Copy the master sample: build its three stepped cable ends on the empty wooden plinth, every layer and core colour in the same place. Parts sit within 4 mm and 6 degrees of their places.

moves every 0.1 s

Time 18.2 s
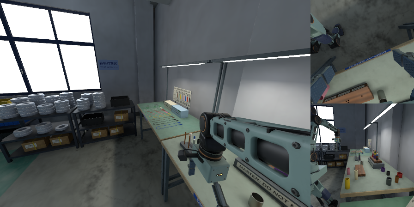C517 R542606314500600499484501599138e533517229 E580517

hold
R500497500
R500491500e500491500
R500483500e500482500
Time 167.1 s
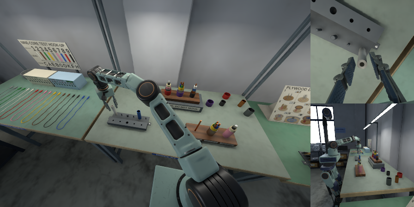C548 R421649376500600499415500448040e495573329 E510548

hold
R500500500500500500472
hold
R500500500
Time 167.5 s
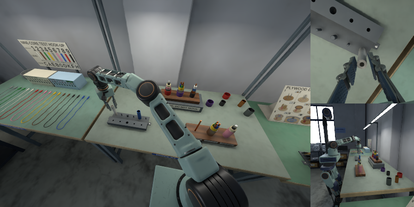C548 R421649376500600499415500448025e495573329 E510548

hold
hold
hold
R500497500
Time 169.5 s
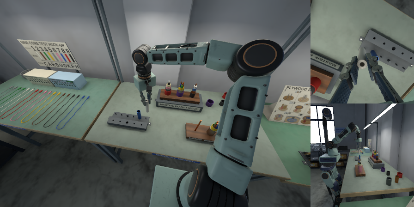C548 R490615358498600500415499448021e565535317 E510548

R552492486e542493471
R553492487e540494469
R553492487e539496468
R553492486e538499466
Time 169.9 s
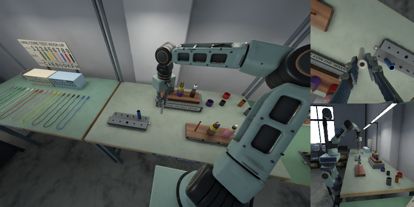C548 R513611351498600500415499448021e583532303 E510548

R552492486e536502465
R553492487e534504463
R553492487e531506463
R553492487e529508462
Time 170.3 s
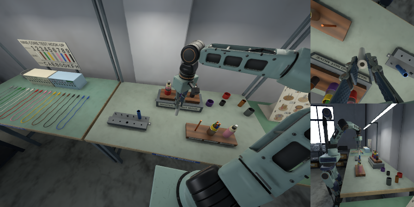C548 R536607345498600500415498447021e599534286 E510548

R552492487e526509463
R553492487e524510462
R552493487e520511464
R550493487e517512466
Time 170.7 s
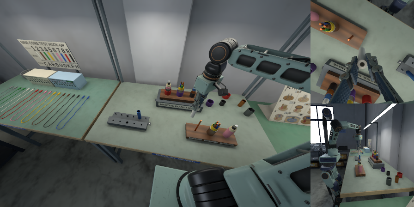C548 R559604339498600501415498447021e609538269 E510548

R542494489
R532495492
R517497497
R506499499
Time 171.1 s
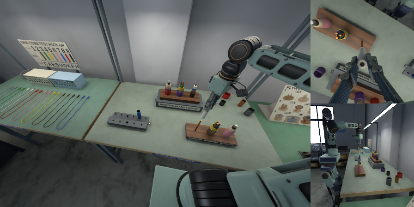C548 R570602336498600500415498447021e613542260 E510548

hold
hold
R499508500
R499516499
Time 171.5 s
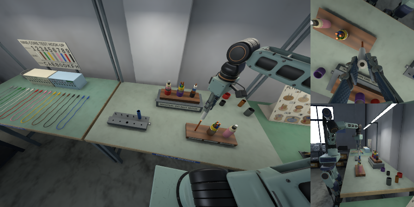C548 R570605336499600500415499447021e613542260 E510548

R499515499
R500510499
R500508500
R500507500
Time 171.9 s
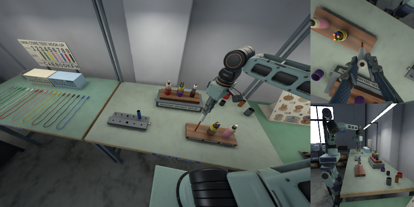C548 R570609336499600500415499447021e614543260 E510548

R499507500e504506502
R499507500e504506502
R500505500e502503500
Re500501499
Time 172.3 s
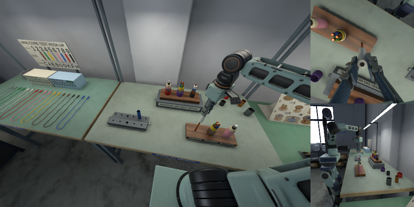C548 R569612336498600500415499448021e615545260 E510548

hold
hold
R500512500
R500525500
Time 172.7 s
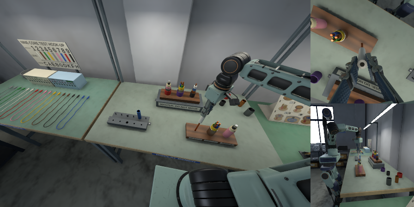C548 R569615336499600500415499448021e615545261 E510548

R500531501500500501500
R500532501e507513504
R500531500e507514504
R500531499e506513504
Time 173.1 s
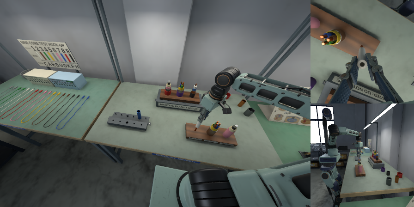C548 R569630336498600500415498448021e618551262 E510548

R500530500e505512505
R500528500e504511505
R500522500e503508503
R500515500500500500514e502506503
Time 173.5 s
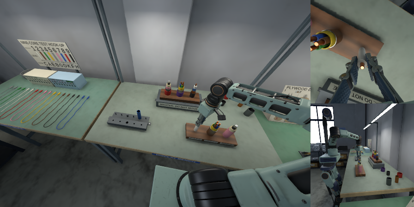C548 R569641336498600500415498448021e620556265 E510548

R500507499
hold
hold
hold
R500500501
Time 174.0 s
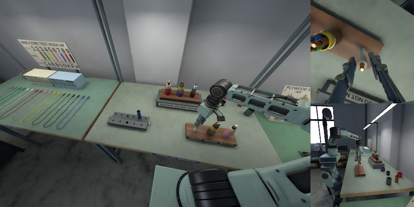C548 R569642336498600500415498448035e620556265 E510548

hold
hold
hold
R500486500
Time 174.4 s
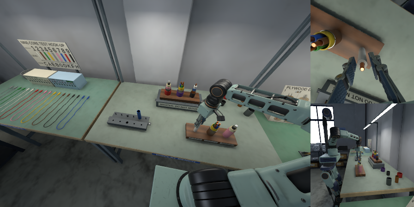C548 R569642336498600500415498448035e620556265 E510548

R499472501500500500510
R497461502e494486496
R492460503e493486501
R475471507e489485517
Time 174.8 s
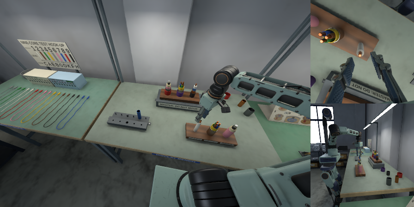C548 R566625337498600500415498448045e617550264 E510548

R457485513e484484534
R447498516e480487544
R447504516e478490546
R447506516e476493546
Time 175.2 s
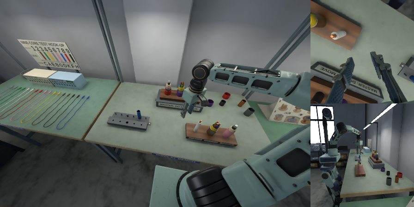C548 R544624344498600499415498448045e609544281 E510548

R447507516e473495544
R447508515e470497543
R448508515e468499542
R448508516e465501540
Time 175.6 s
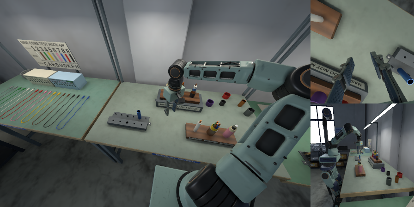C548 R521628351499600498415498448045e596542301 E510548

R447508516e462503538
R447507515e460505536
R447507515501500500500e459506534
R448508516e457508531
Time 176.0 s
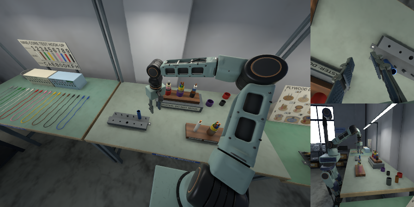C548 R498631358500600498415499448045e578544318 E510548

R448508516e456510527
R448507516e455511524
R449507515e456512521
R458506513e463511515
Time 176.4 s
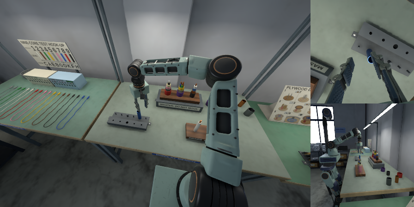C548 R476635365500600498415499448045e557549329 E510548

R468505510e472510510
R484502506
R496501502
hold
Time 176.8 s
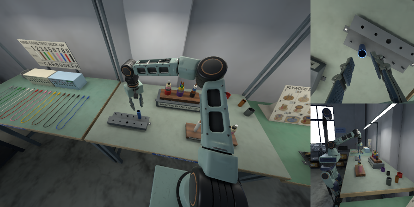C548 R470636367500600499415499448045e549552332 E510548

hold
R500510500
R500520500
R500526500
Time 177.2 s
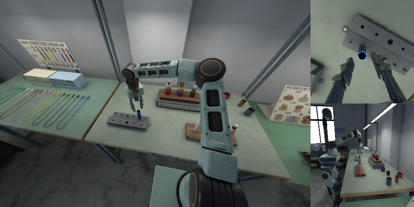C548 R470641367499600499415499448045e549553333 E510548

R500527500e500513506
R500523500e500513506
R500518501
R500514500
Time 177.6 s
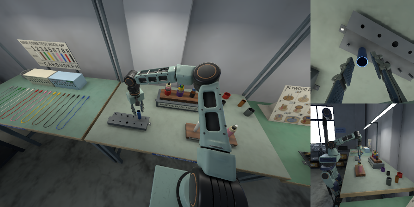C548 R470651367499600499415499448045e549558335 E510548

R500511500
R501506500
R500501500
hold
hold
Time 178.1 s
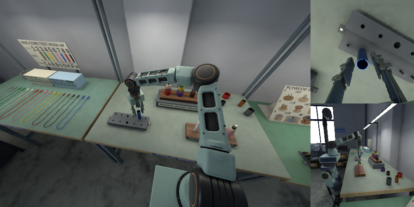C548 R470653367499600499415499448045e549559336 E510548

R500500500500500500472
hold
hold
hold
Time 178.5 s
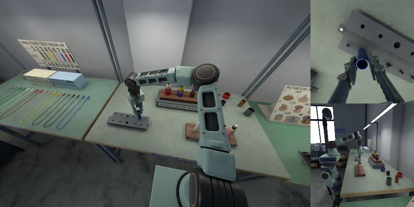C548 R470653367499600499415499448027e549559336 E510548

hold
hold
R500498500
R500486500
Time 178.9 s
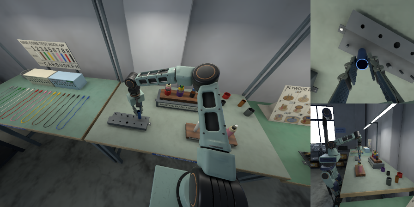C548 R470653366499600499415499448026e549559335 E510548

R503473499e506488494
R516466495e518483490
R531468491e530479485
R541474488e538479481
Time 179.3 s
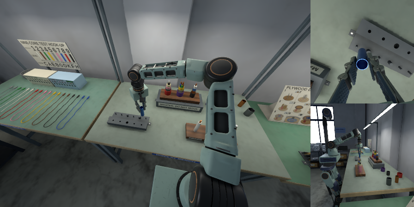C548 R479639364499600500415499448026e556552331 E510548

R547480486e542483478
R549482486e543485475
R549483486e541486472
R549483485e539487469
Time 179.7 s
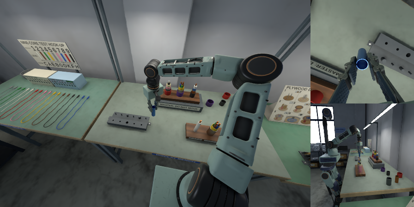C548 R497631358498600500415498448026e575544319 E510548

R549483485e538489467
R550482485e537492465
R550482486e536494463
R549483485e533496462
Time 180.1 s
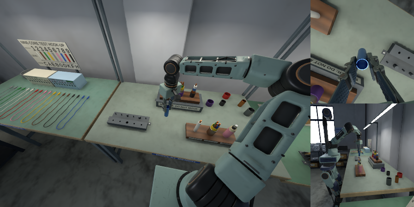C548 R521622351498600500415498448026e592540303 E510548

R549483485e531498460
R549482485e528500460
R549482486e526502460
R550483486e524504459
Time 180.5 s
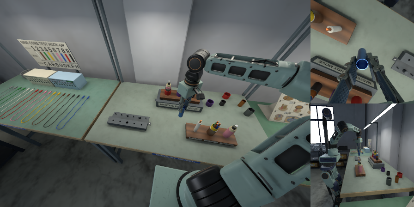C548 R543614344498600500415498448026e605540285 E510548

R550483486e521506460
R549485486e518507461
R548488486e515508463
R541492488e512508470
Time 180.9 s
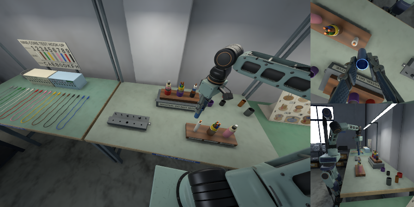C548 R564608338498600501415498448026e613543267 E510548

R531495492e508507479
R517498496
hold
R500500500
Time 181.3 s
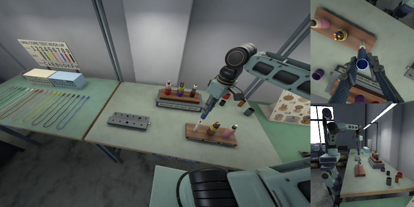C548 R570607336498600500415499448026e615545261 E510548

hold
R500502500
R500512500
R499522500
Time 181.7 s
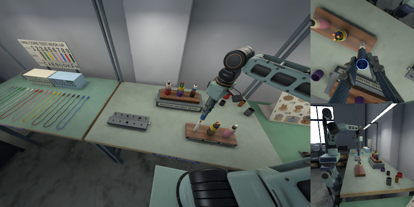C548 R570611336498600500415499448026e616546261 E510548

R500524500
R500520500e505509501
R500515500e504508501
R500512500e503505500
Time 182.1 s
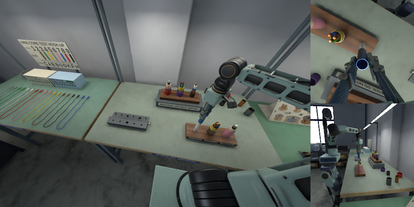C548 R570619336498600500415499448026e617549262 E510548

R500514500e503505501
R499518500e504507502
R500524500e505510502
R500528500e505511503
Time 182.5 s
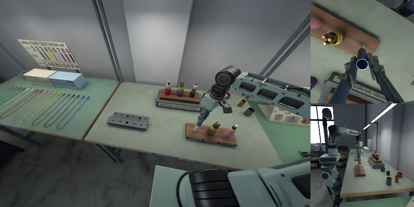C548 R570628336498600500415499448026e619552263 E510548

R500530500501500500500e505512503
R500530500e504512504
R500529500e504512504
R500527500e503512505
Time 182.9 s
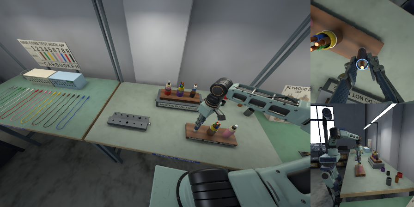C548 R569642336498600500415499448026e621558265 E510548

R500520500
R500513500500500500514
R500507500
R500502500
